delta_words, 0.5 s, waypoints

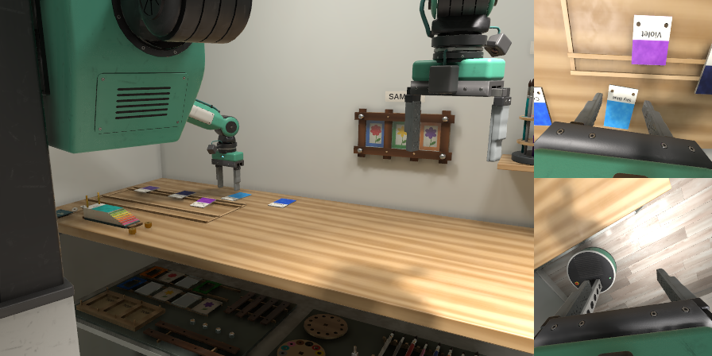R 260 103 641, 0 100 0, 66 0 -75, 110. L -140 373 1544, 0 100 1, -78 0 62, 67. Base. Camera 424, 0 22 98, 100 1 0

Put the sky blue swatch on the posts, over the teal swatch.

R right 1 away 1 L down 39 tipaway 0 B500500500
